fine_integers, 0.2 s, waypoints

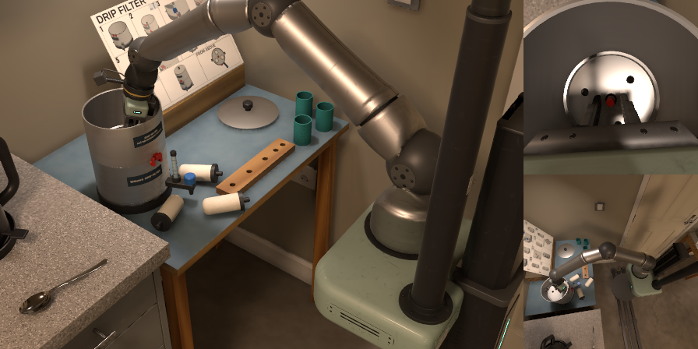R 733 74 941, 20 23 -95, 76 -65 0, 32. Base. Camera -284 891 1809, 48 -63 -61, -80 -60 -1
73262,7449,94106,-27087,-12432,-4344,3245,0,0,0

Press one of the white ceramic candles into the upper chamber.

73241,7447,94075,-27092,-12435,-4344,3245,-1,21,0
